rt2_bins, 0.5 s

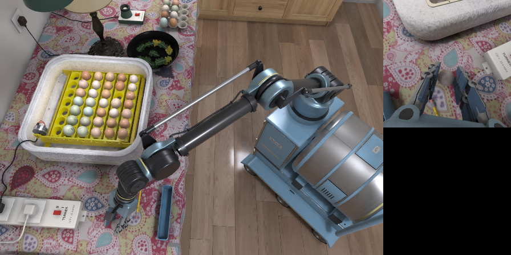R 370 1079 74, -7 51 -86, 99 15 0, 38. Camera 65 1012 1117, 35 -33 -88, -66 -75 2

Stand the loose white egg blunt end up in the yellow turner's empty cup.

0 155 108 201 128 128 149 177
